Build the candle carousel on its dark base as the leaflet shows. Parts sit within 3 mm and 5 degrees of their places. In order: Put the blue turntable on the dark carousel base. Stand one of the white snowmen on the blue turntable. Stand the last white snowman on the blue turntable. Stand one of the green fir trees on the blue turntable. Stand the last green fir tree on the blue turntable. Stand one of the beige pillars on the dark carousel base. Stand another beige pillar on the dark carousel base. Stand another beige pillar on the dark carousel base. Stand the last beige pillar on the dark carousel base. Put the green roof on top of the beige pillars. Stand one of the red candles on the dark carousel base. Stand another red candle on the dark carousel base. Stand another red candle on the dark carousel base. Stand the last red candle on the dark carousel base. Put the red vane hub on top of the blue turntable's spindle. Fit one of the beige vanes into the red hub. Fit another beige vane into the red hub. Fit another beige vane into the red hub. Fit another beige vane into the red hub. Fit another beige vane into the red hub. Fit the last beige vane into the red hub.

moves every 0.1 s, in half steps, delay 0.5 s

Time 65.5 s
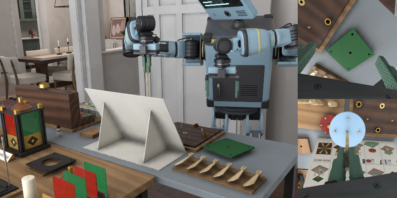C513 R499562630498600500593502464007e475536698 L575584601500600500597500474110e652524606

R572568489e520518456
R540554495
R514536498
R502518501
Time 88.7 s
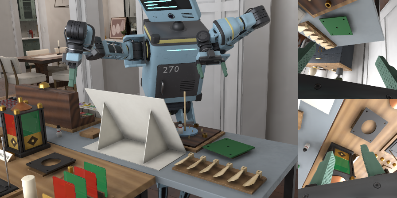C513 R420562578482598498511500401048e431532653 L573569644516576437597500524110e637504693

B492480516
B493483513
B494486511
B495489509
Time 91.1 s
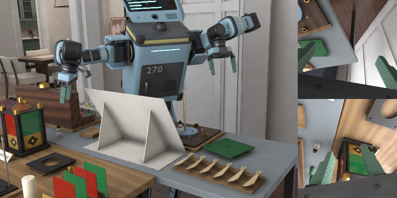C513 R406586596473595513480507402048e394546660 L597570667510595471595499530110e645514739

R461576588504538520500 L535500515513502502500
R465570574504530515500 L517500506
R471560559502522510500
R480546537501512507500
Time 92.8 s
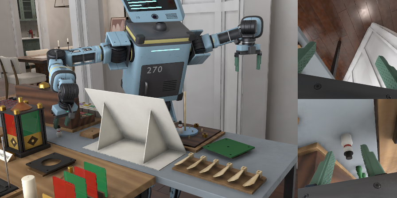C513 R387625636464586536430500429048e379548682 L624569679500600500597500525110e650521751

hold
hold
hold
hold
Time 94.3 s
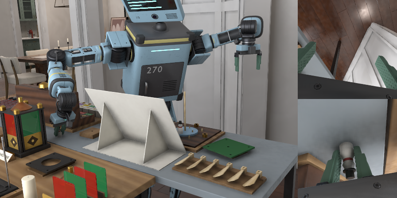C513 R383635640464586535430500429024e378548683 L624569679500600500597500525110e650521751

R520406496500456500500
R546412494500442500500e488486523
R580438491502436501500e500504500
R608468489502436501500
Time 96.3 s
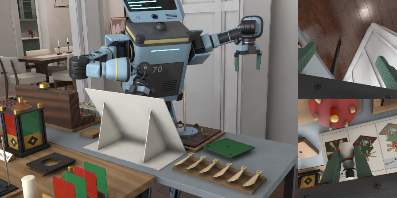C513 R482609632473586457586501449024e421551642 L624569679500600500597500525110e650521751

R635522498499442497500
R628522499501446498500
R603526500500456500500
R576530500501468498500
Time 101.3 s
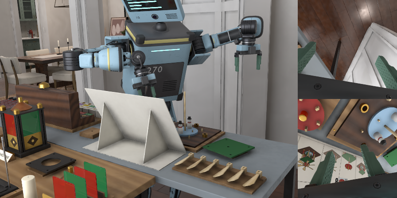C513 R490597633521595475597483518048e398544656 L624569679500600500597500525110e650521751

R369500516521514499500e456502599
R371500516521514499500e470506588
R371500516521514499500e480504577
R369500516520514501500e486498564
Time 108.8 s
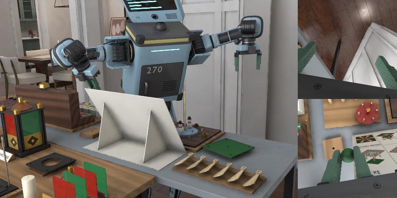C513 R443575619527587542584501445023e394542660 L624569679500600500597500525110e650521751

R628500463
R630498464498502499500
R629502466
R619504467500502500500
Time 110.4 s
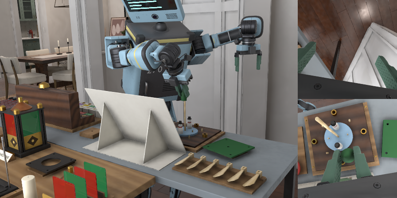C513 R538589606529587539580500440023e464547636 L624569679500600500597500525110e650521751

R500556500500502500500
R500534500
hold
R500502500
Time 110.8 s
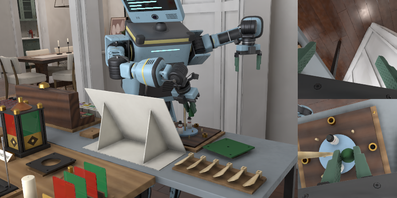C513 R545608619530587539580500440023e463555637 L624569679500600500597500525110e650521751

hold
hold
R501502498
R501502498500498500500
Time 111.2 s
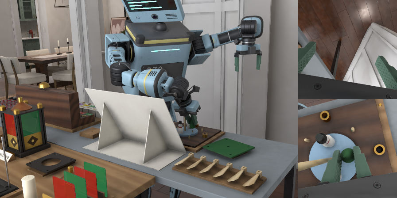C513 R546621620530587539579500439023e464562638 L624569679500600500597500525110e650521751

R501506498
R500508500
R498510499
R498510499
R500510500
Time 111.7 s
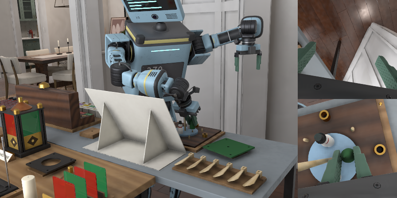C513 R546622620530587539579500439023e465562638 L624569679500600500597500525110e650521751

R500510500
R500508500
R500506500500502500500
R500504500
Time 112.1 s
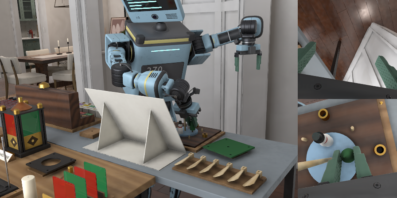C513 R546623619530587539580500440023e465563639 L624569679500600500597500525110e650521751

hold
hold
hold
R500500500500500500513
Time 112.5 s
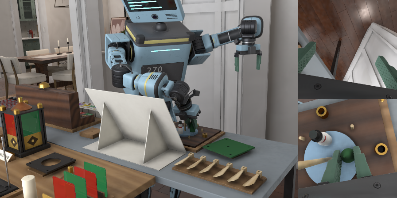C513 R546625620530587539580500440023e466564639 L624569679500600500597500525110e650521751

hold
hold
hold
hold
hold
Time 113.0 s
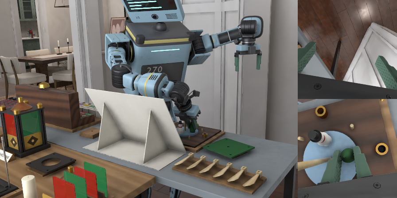C513 R546626620530587539579500439023e465564639 L624569679500600500597500525110e650521751

R495488493
R489472486
R484454479
R479442474
R477434471
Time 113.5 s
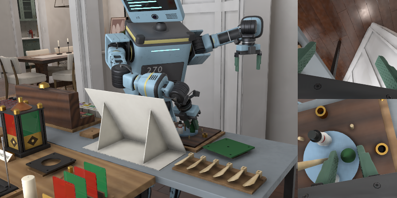C513 R546626620530587539579500439036e465564639 L624569679500600500597500525110e650521751

R474432471e487460491
R464434478e473460491
R447436489500498500500
R422442508500496500500
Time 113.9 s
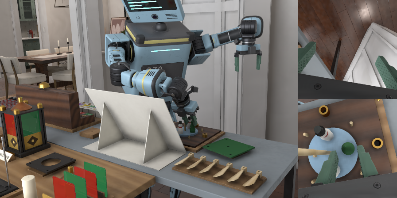C513 R543617615530587539579500439036e463560638 L624569679500600500597500525110e650521751

R400450526502494501500
R387452535503494499500
R383450538503494499500e382478522
R382450540502492501500e389476530
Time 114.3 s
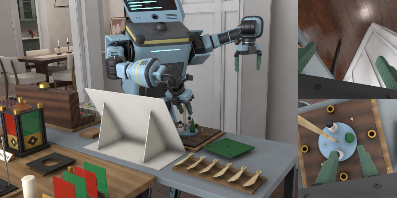C513 R535602611530587539579500439036e457552636 L624569679500600500597500525110e650521751

R384450541502492501500e397480536
R382452540504492500500e401484542
R380454539504492500500e407484548
R380460539503494499500e410488556
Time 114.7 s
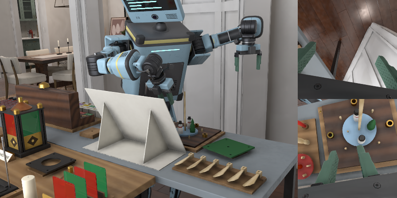C513 R511591617529587541582500442036e432548638 L624569679500600500597500525110e650521751

R378464540503494499500e413490562
R375478541504492500500e416494570
R375488541504492500500
R375492541503492499500
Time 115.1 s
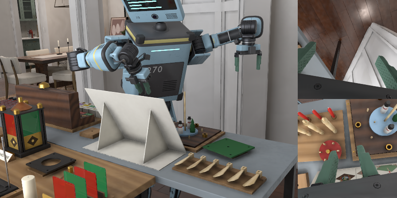C513 R489582625527586543584501446036e415545645 L624569679500600500597500525110e650521751

R372498542502492501500
R372500542502494501500
R380500539504494500500
R420500525
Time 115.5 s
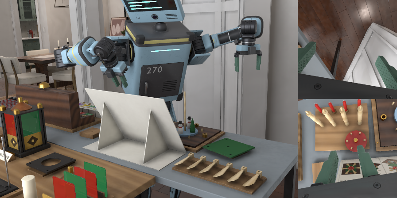C513 R463575633526585546587501450036e396543658 L624569679500600500597500525110e650521751

R462502510
R482502505
R484502505500498500500
R484500505
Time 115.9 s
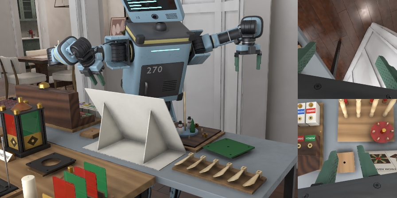C513 R432575643524584549589501455036e379543681 L624569679500600500597500525110e650521751

R482500505e498494508
R482500505e497494510
R484500505502498501500
R484500505
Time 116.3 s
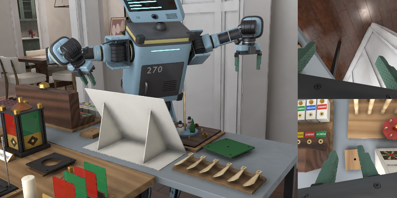C513 R426575645523584550590501456036e377542685 L624569679500600500597500525110e650521751

R484500505
R484500505
R484498505e496480513 Le498500499
R482500505e497478514
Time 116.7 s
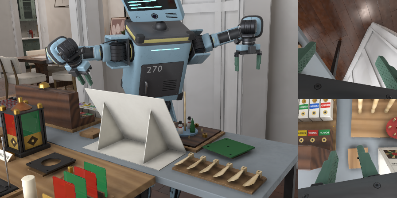C513 R422575647523583550590502457036e376542687 L624569679500600500597500525110e650520751

R484500505500498500500
R479500507
R442498518501498498500e491464540
R399504533503496499500e491434563
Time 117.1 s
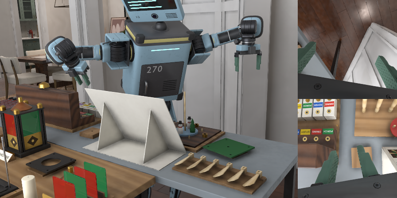C513 R419575648522583550590502457036e375539690 L624569679500600500597500525110e650520751

R378508540503494499500e501414561
R375514541501492498500e512410544
R380528539502492501500e520418523
R383540538502492501500e518444504
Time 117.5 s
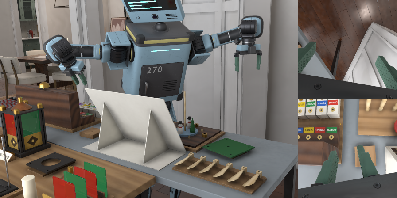C513 R411575650522583551591501458036e374534695 L624569678500600500597500525110e650521751

R386554537e507484495
R388564536501494498500
R391570535503492499500
R392572533503492499500
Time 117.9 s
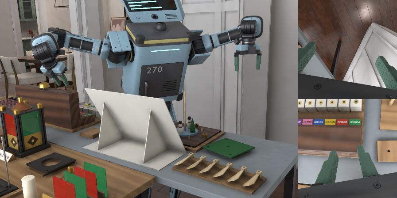C513 R385578659521582554593501462036e376516705 L624569679500600500597500525110e650521751

R394572534502492501500
R395572533502494501500
R403566530503494499500
R412560528503494499500
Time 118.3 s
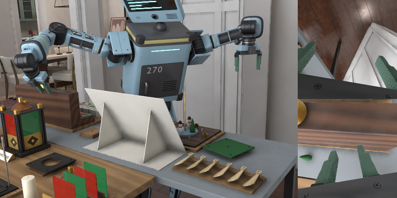C513 R360590667519581556594501467036e376517703 L624569679500600500597500525110e650521751

R427556526502494501500
R446548523
R462542519502496501500
R469540518
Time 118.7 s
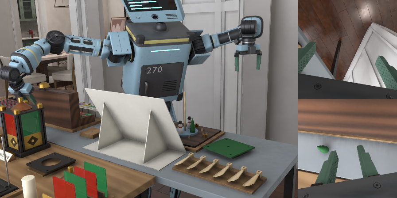C513 R337605675517579558596500471036e374530696 L624569679500600500597500525110e650521751

R481538520
R494530517
R501516512
hold
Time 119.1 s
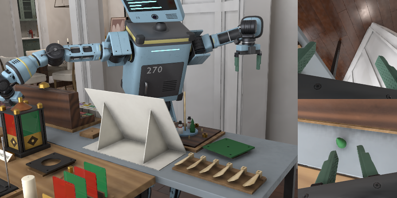C513 R324614680516579560596501474036e376545688 L624569679500600500597500525110e650521751

hold
hold
hold
R503514508501500498512
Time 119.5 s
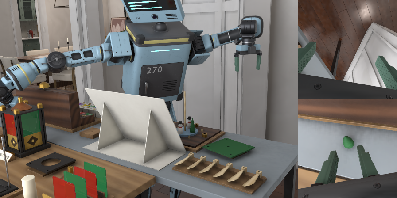C513 R322620684515578560597501474036e377551687 L624569679500600500597500525110e650521751

R505528518
R509540527
R508542533
R507538530
R506530523
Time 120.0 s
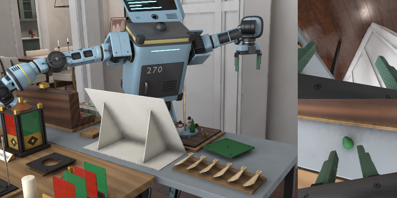C513 R322620684515578560597501474036e376551687 L624569679500600500597500525110e650521751

R505518513
hold
hold
hold
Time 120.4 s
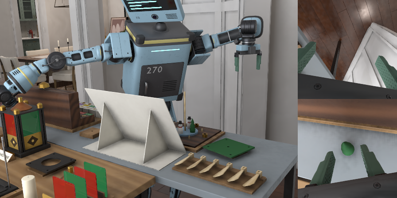C513 R324629690516578561597500474048e376551688 L624569679500600500597500525110e650521751

R499500497500500500460
R499500497500500500460
R500500500500500500460
hold
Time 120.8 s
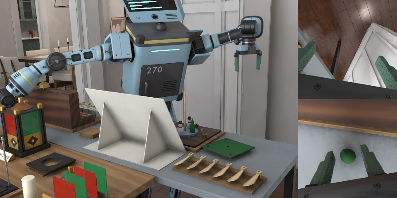C513 R324632693516578561597500474048e376550689 L624569679500600500597500525110e650521751

hold
R500500500500500500463
hold
hold
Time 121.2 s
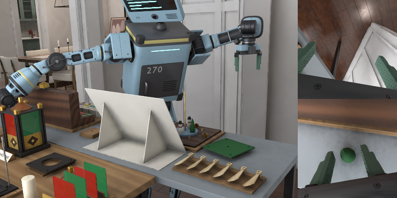C513 R324632692516578561597500474048e376551688 L624569679500600500597500525110e650521751

R500494500
R503480499
R512458493
R531436482498504499500
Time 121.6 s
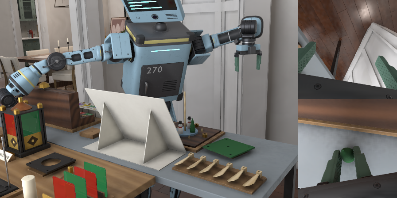C513 R324632692516578561597500474023e376551688 L624569679500600500597500525110e650521751

R554420469498510499500e501402516
R572414458500514500500
R583412450501514498500
R584410448501514498500
R583410450501516498500
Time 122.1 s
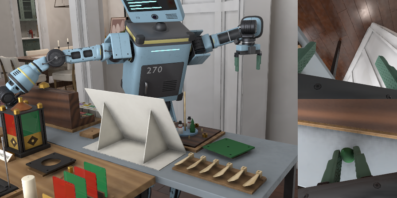C513 R325628692516578561597501474023e375544690 L624569679500600500597500525110e650521751

R586412449501516498500
R586412449501516498500
R587414450501516498500
R595422449499516497500
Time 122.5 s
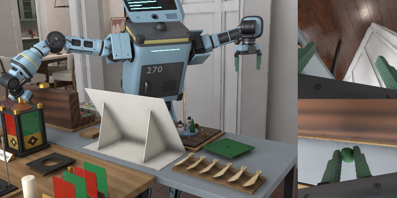C513 R342607682521579558594501466023e377519695 L624569679500600500597500525110e650521751

R604436449499516497500
R613456453501516498500e524464496
R622476458501516498500e522470491
R628490458499516497500e517480488
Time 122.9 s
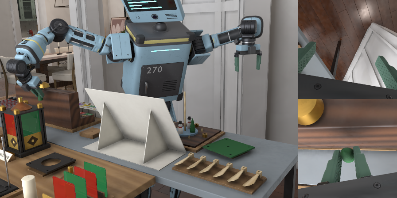C513 R358590672526579556590501457023e381509697 L624569679500600500597500525110e650521751

R630496459499516497500e501502494
R629500461501516498500e482530496
R629502461499516497500e473548491
R629502461499516497500e478550478
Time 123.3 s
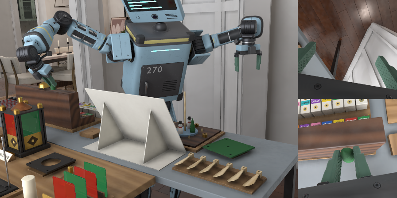C513 R383576660532579552584501446023e387498697 L624569679500600500597500525110e650521751

R629500461499516497500e479560465
R627500460499516497500e490556453
R624500461499516497500e509536442
R624502461501516498500e528508436
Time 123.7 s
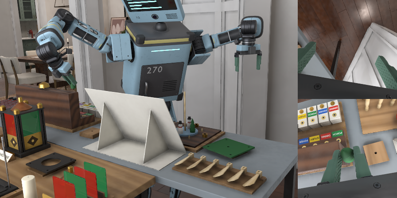C513 R411575652537579549578502438023e385502695 L624569679500600500597500525110e650521751

R624502461500516496500e546484434
R626506462499516497500e549490433
R626516467499518497500e545512431
R624528470499518497500e544526430
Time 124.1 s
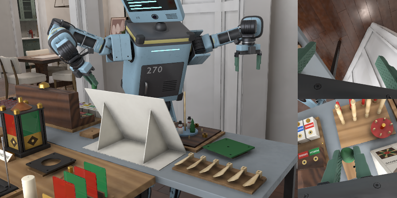C513 R438575644542580544571501430023e384511685 L624569679500600500597500525110e650521751

R621546477500518496500e547530432
R615558484500518496500e555530434
R610570490499518497500e558534437
R609576492499518497500e564538438
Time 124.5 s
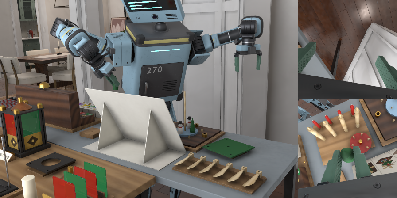C513 R462576637545580540565501424023e392509674 L624569679500600500597500525110e650521751

R606578493499516497500e568548440
R605578492498516499500e572552444
R606580493500518500500e579554450 Le500502500
R600578492501516498500e581548458
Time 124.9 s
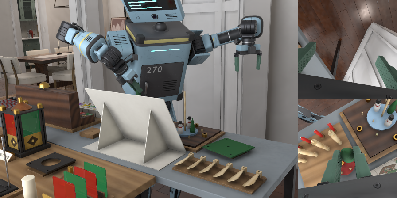C513 R488585633550579534556501417023e404514659 L624569679500600500597500525110e650521751

R582576492499514497500e579540468
R557570493498512499500e563538477
R528554494e535530488
R508534493
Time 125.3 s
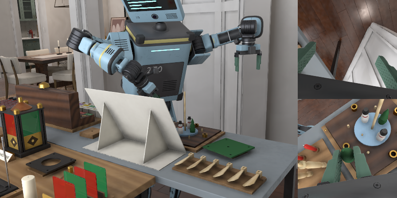C513 R511601632554579529547500412023e419523646 L624569679500600500597500525110e650521751

hold
hold
R499500497
hold
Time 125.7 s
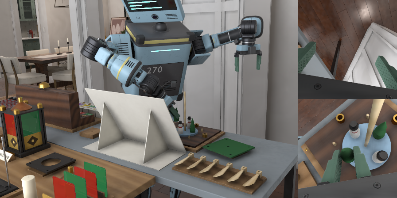C513 R529617632556579524539500408023e436532638 L624569679500600500597500525110e650521751

hold
hold
R496502498
hold
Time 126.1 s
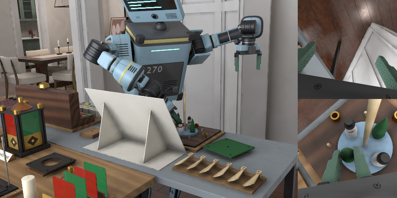C513 R531621631557579523538500408023e438535637 L624569679500600500597500525110e650521751

R496504498
R498508499
R500510500
R500510500
R500510500
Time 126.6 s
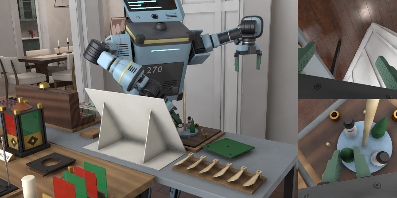C513 R530622631557579523538500407023e438535637 L624569679500600500597500525110e650521751

R500510500
R500508500
R500506500
hold
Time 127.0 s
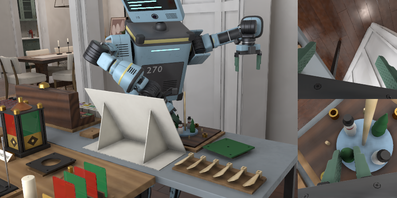C513 R530624631557579523538500407023e438537637 L624569679500600500597500525110e650521751

hold
hold
R500502500500500500513
hold
